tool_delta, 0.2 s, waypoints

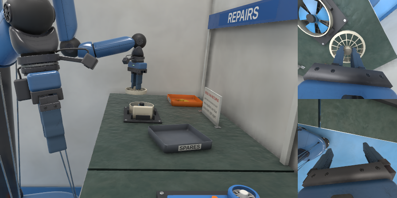R -168 188 425, 17 98 -5, 45 -12 -89, 94. L -49 231 1205, 0 100 1, -67 -1 74, 25. Base. Camera 335, 2 24 97, 100 -7 0

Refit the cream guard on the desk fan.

R500500500 L513474487500500454476 B500500500
